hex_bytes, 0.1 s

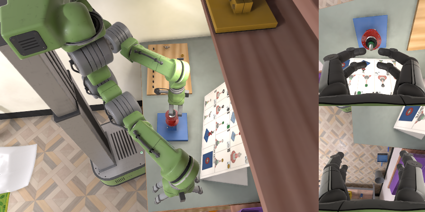R 20 800 165, 0 100 0, 98 0 20, 126, tips 18 -74 147, 18 74 147, -18 74 147, -18 -74 147. L 33 872 533, 1 100 0, 13 0 99, 24, tips 18 20 131, 18 -20 131, -18 -19 131, -18 19 130. Base. Camera 1062, -4 85 53, 100 5 0

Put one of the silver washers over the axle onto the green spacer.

7FB7FF8028008008000008008008008008008008008008008008008008468E8833800800800D06800800800800800800800800800800800800800800800
